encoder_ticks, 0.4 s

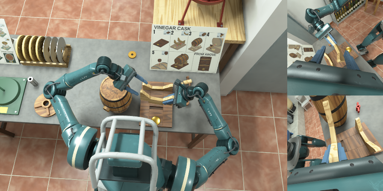R joints 57 37 -48 102 -76 86 -34, 417 -57 185, -22 68 -70, 97 11 -20, 18. L joints 77 51 -51 116 -63 72 -64, 391 72 329, 0 -79 -62, -77 39 -50, 60. Torso joints 417. Base. Camera -23 -76 1377, 34 11 -93, 31 -95 0
2697,2464,1506,3211,1185,3027,1663,18,2923,2625,1469,3363,1329,2869,1321,60,417,0,0,2048

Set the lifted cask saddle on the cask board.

2634,2461,1453,3198,1064,2973,1466,1,2923,2625,1469,3363,1329,2869,1321,60,417,0,0,2048
